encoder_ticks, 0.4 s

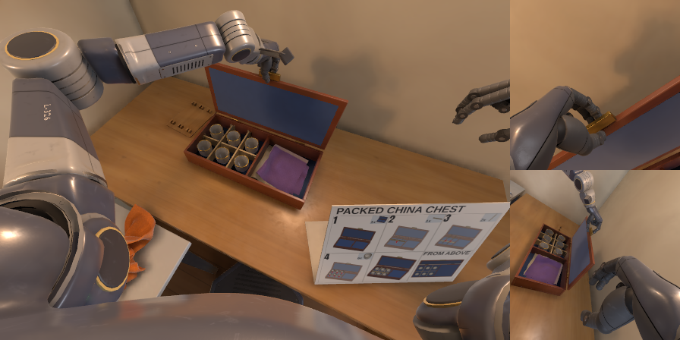R joints 62 66 -20 86 93 -115 -38, 428 -361 1198, 15 21 -97, 55 79 26, 42, tips 15 18 125, 24 75 125, 6 75 125, -10 40 66, -21 39 60. L joints 27 98 -94 77 62 -47 49, 668 55 1104, 24 -7 -97, -92 28 -26, 12, tips 15 -33 124, 24 -61 125, 6 -61 125, -10 -40 66, -21 -39 60. Torso joints 631. Base. Head 9 59. Camera 102 9 1477, 51 8 -86, 16 -99 0
2756,2799,1819,3031,3109,737,1621,42,15,18,125,24,75,125,6,75,125,-10,40,66,-21,39,60,2351,3157,978,2929,2751,1513,2603,12,15,-33,124,24,-61,125,6,-61,125,-10,-40,66,-21,-39,60,631,0,0,2048,2150,2716

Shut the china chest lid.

2756,2799,1819,3031,3108,737,1621,42,15,19,125,24,75,125,6,75,125,-10,40,66,-21,39,60,2422,3148,984,3059,2671,1499,2684,11,15,-33,124,24,-60,125,6,-60,125,-10,-41,66,-21,-39,59,631,0,0,2048,2150,2716
